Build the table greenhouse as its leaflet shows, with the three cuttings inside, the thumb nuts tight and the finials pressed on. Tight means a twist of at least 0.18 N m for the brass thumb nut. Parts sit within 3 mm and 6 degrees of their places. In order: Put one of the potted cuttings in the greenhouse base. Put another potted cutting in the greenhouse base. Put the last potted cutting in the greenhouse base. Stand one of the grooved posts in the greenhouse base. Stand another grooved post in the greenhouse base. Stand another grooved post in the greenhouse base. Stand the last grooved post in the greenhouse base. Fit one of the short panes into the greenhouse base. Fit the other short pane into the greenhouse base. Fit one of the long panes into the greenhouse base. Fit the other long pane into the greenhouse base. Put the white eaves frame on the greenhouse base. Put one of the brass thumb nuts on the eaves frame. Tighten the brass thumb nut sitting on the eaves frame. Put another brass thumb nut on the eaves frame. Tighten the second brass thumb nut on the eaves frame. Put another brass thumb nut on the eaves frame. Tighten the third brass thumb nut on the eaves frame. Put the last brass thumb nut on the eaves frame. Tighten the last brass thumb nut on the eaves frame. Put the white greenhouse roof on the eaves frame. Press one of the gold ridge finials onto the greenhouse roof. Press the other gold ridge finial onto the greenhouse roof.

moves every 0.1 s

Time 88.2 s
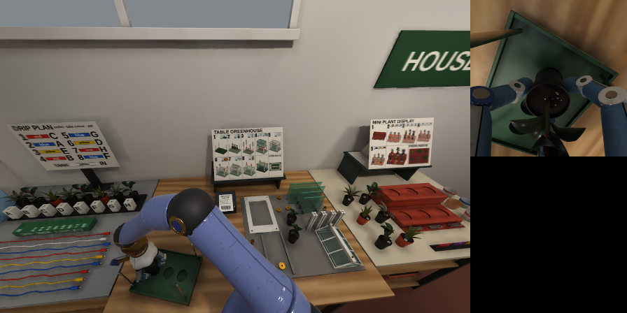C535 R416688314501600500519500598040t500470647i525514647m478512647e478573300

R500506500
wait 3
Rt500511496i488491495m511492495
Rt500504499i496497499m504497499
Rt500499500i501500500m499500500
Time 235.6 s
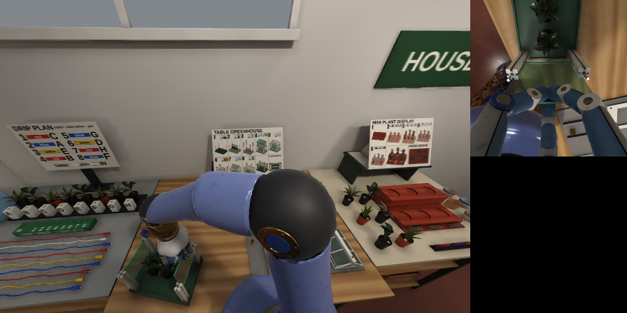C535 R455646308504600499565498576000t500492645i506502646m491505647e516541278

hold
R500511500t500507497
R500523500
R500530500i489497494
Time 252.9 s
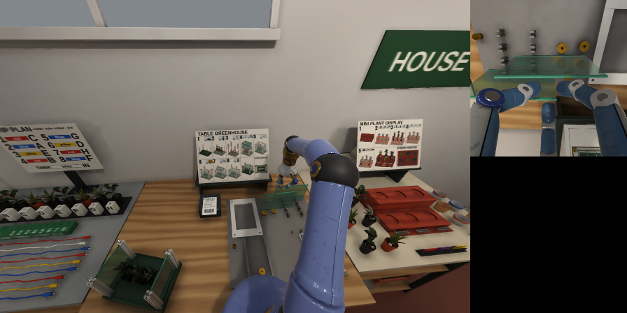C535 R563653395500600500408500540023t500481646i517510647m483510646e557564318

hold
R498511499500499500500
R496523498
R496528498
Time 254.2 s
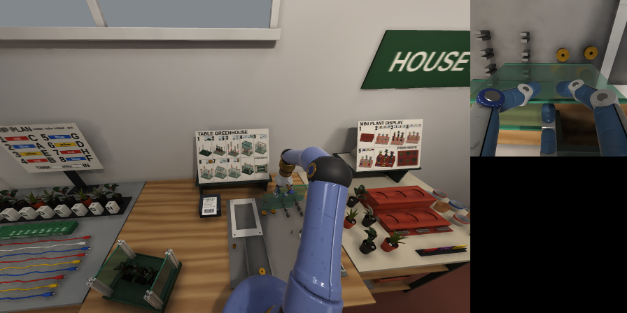C535 R561669394500600500408500539021t500481647i516509647m484509646e558568322

Rt500505500i496497500
Rt500505500i495498500m504498500
Rt500505500i495498500m504498500
Rt500505500i495498500m504498500
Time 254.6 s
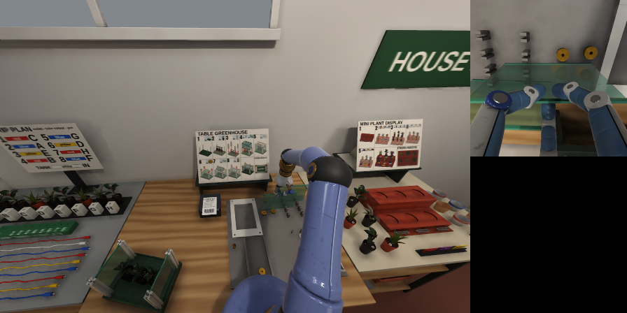C535 R561669394500600500408500539011t500487647i512507647m488507646e558568322

Rt500505500i495497500m504498500
Rt500505500i495497500m500499500
Rt500499500i495497500
Rt500504497i494497496m507496496
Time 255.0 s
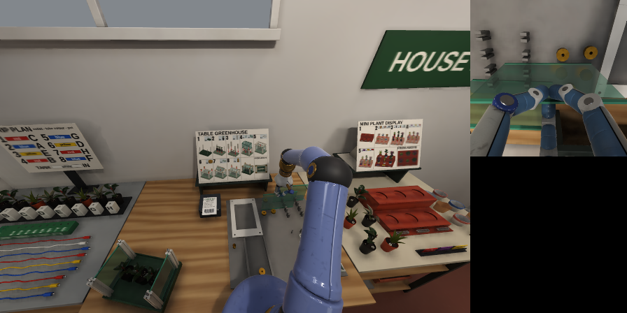C535 R561669394500600500408500539004t500492647i507504648m489506647e558568322

Rt500509494i488493491m514492492
Rt500513493i484491488m518490489
Ri485492489
hold
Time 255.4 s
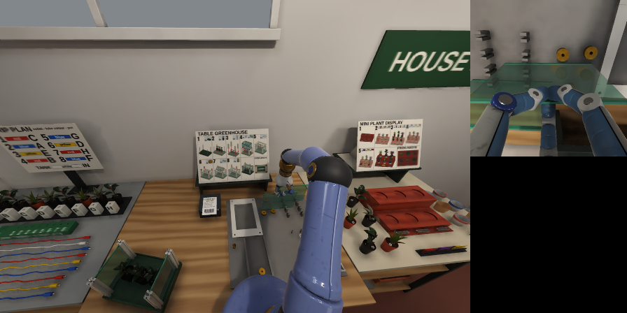C535 R561669394500600500408500539000t500493646i506503646m491505646e558568322

hold
R500485500
R500470499
R498456498
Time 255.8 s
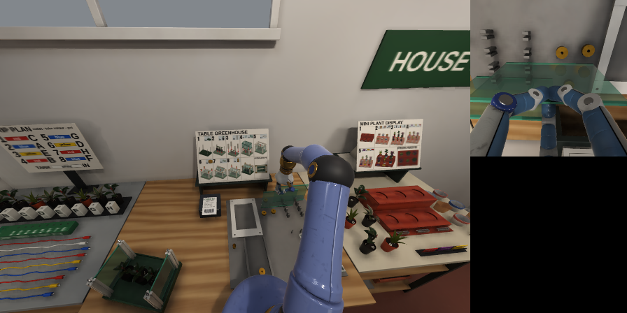C535 R561663394500600500408500539000t500493646i506503646m491505646e558566320

R493451496
R478460489500501500500
R462474482500502500500
R452483478500503500500
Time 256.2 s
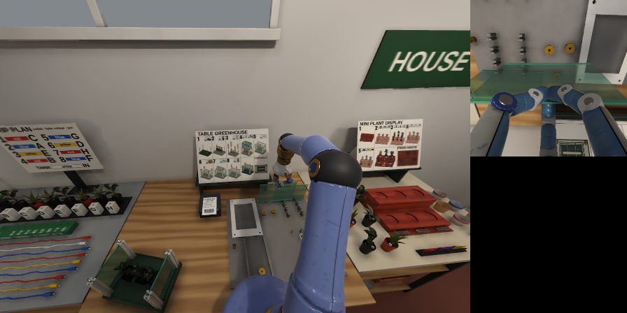C535 R554647391500600501408500540000t500493646i506503646m491505646e552557312

R450488477500503500500
R450489476499503500500
R450489476499503501500
R450490476
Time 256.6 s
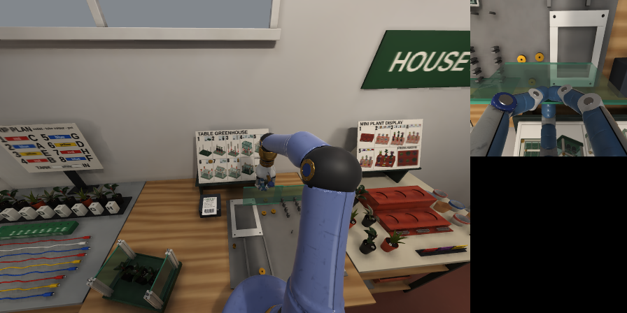C535 R533642381501600501410500544000t500493646i506503646m491505646e543549304

R450490476500502500500
R450489476500503500500
R450489476499503500500
R450489476499503501500
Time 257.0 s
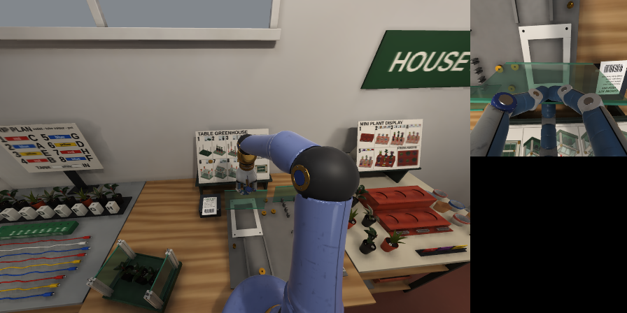C535 R509637369501600501412500548000t500493646i506503646m491505646e535545297

R450490477500503501500
R450489477500503500500
R450489476500503500500
R451490476500502501500
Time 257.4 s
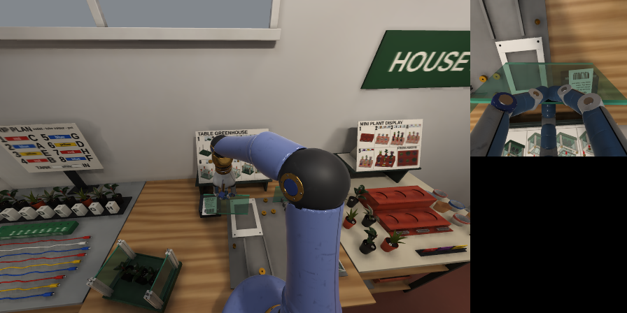C535 R487633358501600501415501552000t500493646i506503646m491505646e529544293

R450490476500502501500
R450489477500503501500
R450489477500503501500e486504505
R450490476500503501500
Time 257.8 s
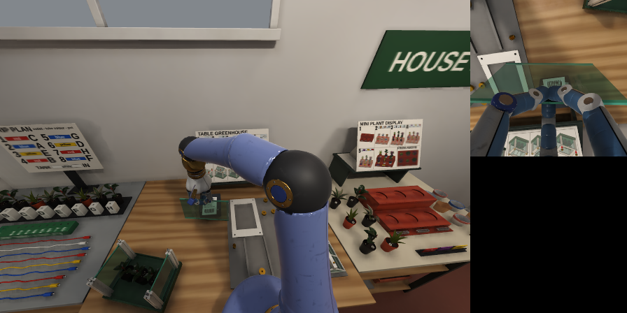C535 R465628348501600502417500555000t500493646i506503646m491505646e522545293

R451490476500503500500
R450489476
R450489476500502501500
R451490476500503501500
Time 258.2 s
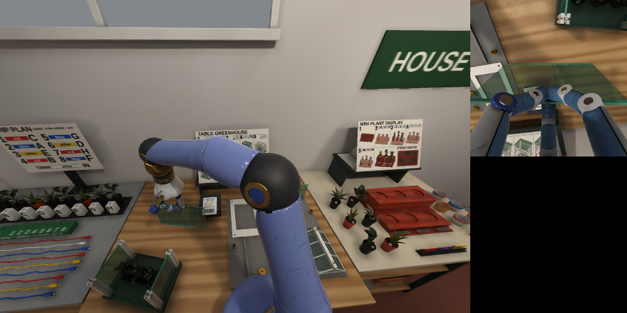C535 R444624338502600502419500558000t500493646i506503646m491505646e513548296

R451490476500503501500
R450490477500503501500
R451491477500503501500
R454495478500503501500
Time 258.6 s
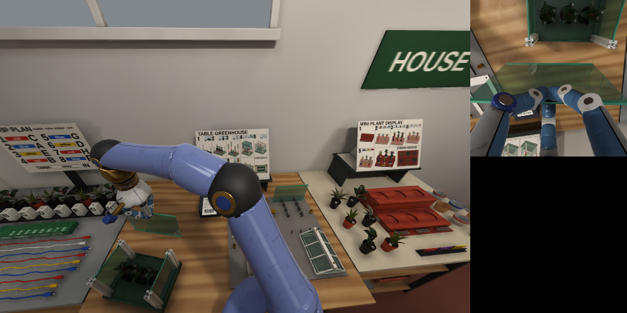C535 R422619327502600502422500562000t500493646i506503646m491505646e498556298

R460502481
R475511488
R490517495
R499512499
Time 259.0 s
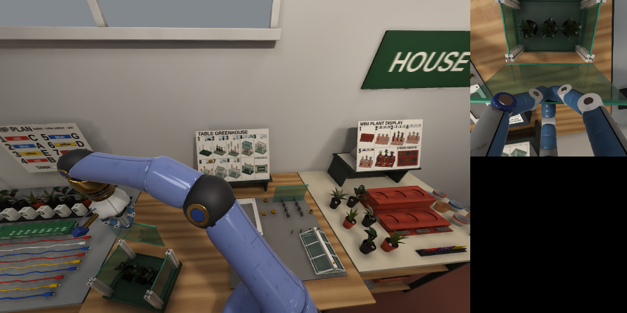C535 R411623322501600502423500563000t500493646i506503646m491505646e488562298

R500503500500501500500
hold
hold
hold
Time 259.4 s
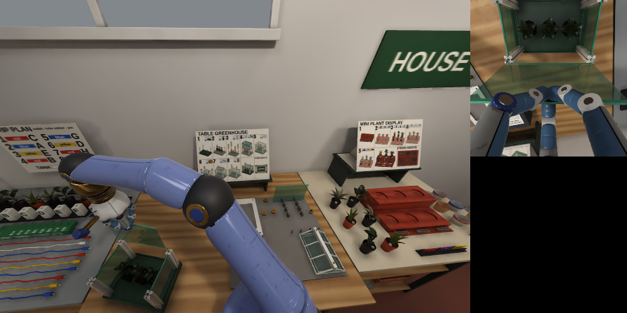C535 R411624322502600502423500564000t500493646i506503646m491505646e488562298

hold
hold
R501499501
hold
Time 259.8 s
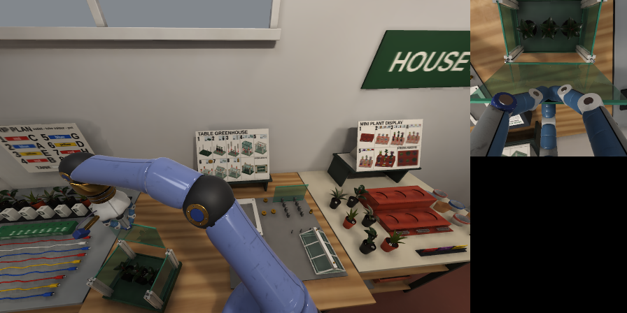C535 R411624322501600502423500564000t500493646i506503646m491505646e488562298

hold
hold
R499504499501500500500
R498508499501500499500
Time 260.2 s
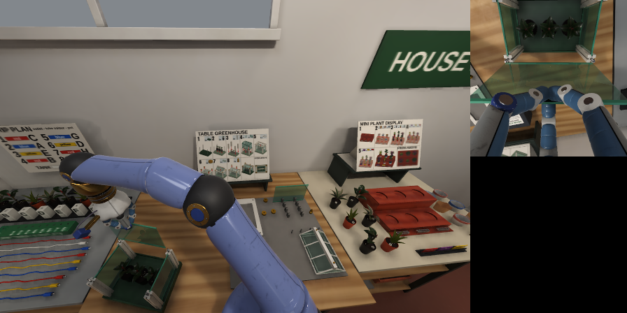C535 R410625322501600502423500564000t500493646i506503646m491505646e488562298

R498509499501500498500
R498509499
R499507499
R500506500
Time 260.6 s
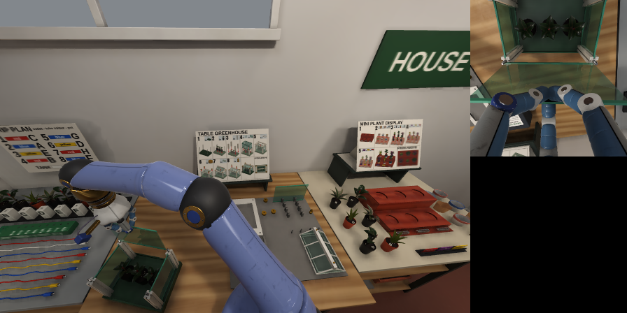C535 R410629322503600503423501564000t500493646i506503646m491505646e486563298

R500505500
R500505500
R500504500
R500504500
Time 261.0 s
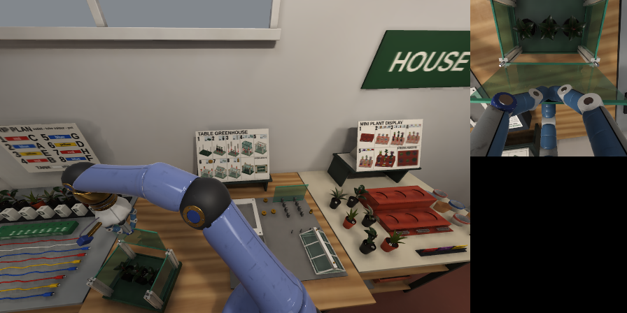C535 R410631322503600503423500564000t500493646i506503646m491505646e486564298

R500505500
R500505500
hold
hold
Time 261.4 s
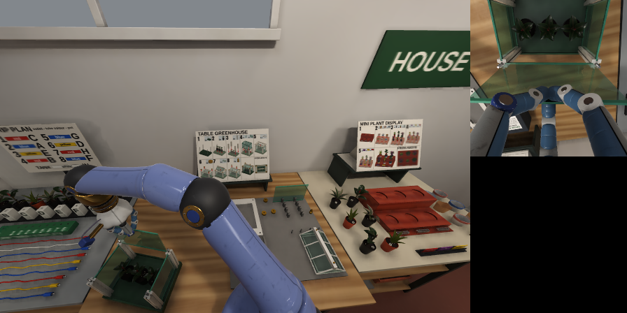C535 R410633322503600503423500564000t500493646i506503646m491505646e486564298

hold
R501505499t500510494i487493491m515491491
R501511499t500509495i488493492m514492492
R501518500i489494492m513493492
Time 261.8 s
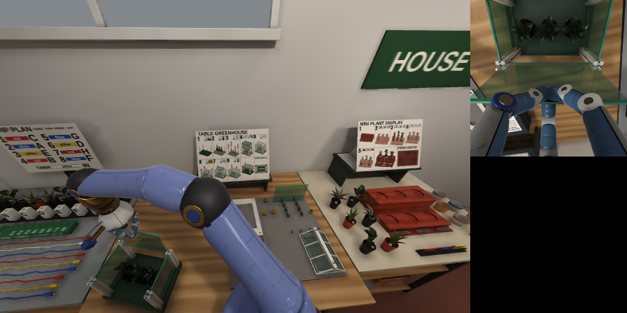C535 R410637321503600503423500564000t500493646i506503646m491505646e486564299

R500523500t500508496i489494493m512493493
R500523500
R500520500i489494493
R500512500i490495493m511493493
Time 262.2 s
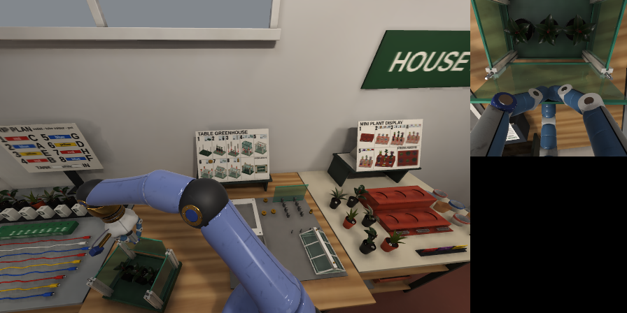C535 R410645322503600503423501564000t500493646i506503646m491505646e485566300

hold
hold
Ri490495494
R501501499t500507496
R501511499
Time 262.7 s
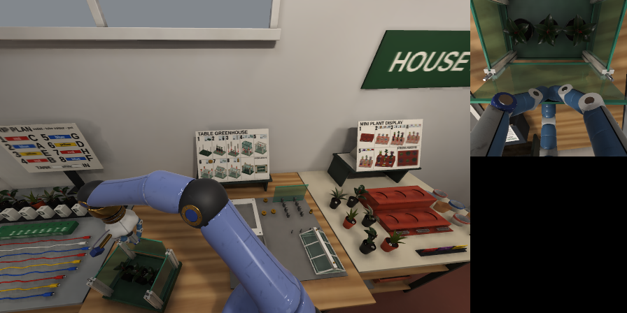C535 R410647321503600503423500564000t500493646i506503646m491505646e485566300

R500521500e497507507
R499528501
R500531501
R501526500500499500500
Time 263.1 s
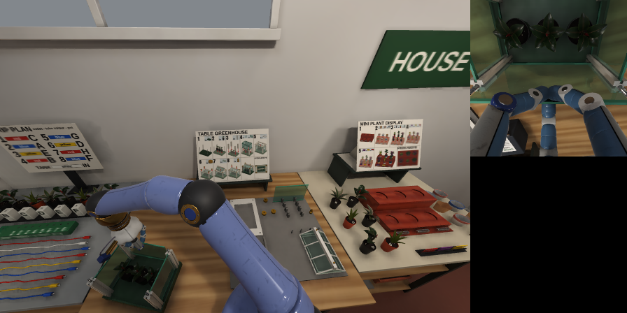C535 R410658321503600503423501564000t500493646i506503646m491505646e483570302

R501520500
R500514500
R500510500
R500505499
